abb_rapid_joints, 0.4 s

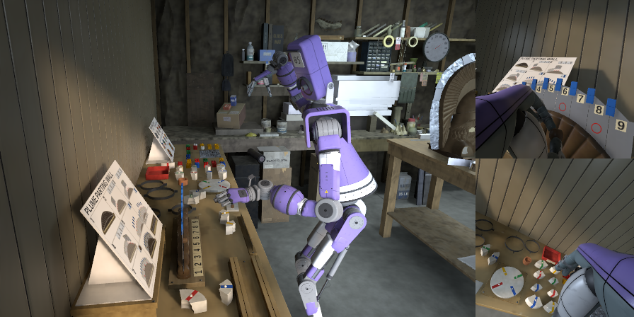R joints 128 81 -48 111 -84 113 -149, 338 -370 534, 0 0 -100, 100 0 0, 96, tips 15 -12 123, 21 106 124, 4 106 125, -13 107 122. L joints 11 25 -22 118 -57 -61 121, 491 252 144, 86 -1 -51, -30 -82 -49, 5, tips 18 -32 106, 18 -59 109, 7 -45 63, -10 -43 56. Torso joints 481. Base. Camera 272 1591 737, 9 -96 -28, -100 -10 1
T_ROB_R: MoveAbsJ [127.6,80.7,-47.9,111.5,-83.9,112.5,-149.0], vmax, fine, tool0;
T_ROB_R: g_MoveTo 96.0;
T_ROB_R: Set_thumb [15.0,-12.1,123.1];
T_ROB_R: Set_index [21.1,105.7,124.2];
T_ROB_R: Set_middle [3.9,106.3,125.3];
T_ROB_R: Set_ring [-12.5,106.7,121.6];
T_ROB_L: MoveAbsJ [11.3,25.2,-22.1,117.9,-57.4,-61.4,121.1], vmax, fine, tool0;
T_ROB_L: g_MoveTo 5.0;
T_ROB_L: Set_thumb [17.7,-32.1,106.5];
T_ROB_L: Set_index [18.1,-59.1,108.5];
T_ROB_L: Set_middle [6.5,-44.9,62.9];
T_ROB_L: Set_ring [-10.5,-43.1,55.8];
Set_torso [481.0];
Set_base [0.0,0.0,0.0];

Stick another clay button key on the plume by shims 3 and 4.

T_ROB_R: MoveAbsJ [127.7,80.6,-47.8,111.4,-84.0,112.6,-148.9], vmax, fine, tool0;
T_ROB_R: Set_thumb [14.9,-12.0,123.1];
T_ROB_L: MoveAbsJ [11.5,21.1,-14.0,115.2,-57.0,-63.3,130.9], vmax, fine, tool0;
T_ROB_L: g_MoveTo 0.0;
T_ROB_L: Set_thumb [17.6,-34.3,104.2];
T_ROB_L: Set_index [19.2,-51.7,104.9];
T_ROB_L: Set_middle [6.6,-45.4,63.0];
T_ROB_L: Set_ring [-10.4,-43.4,55.3];
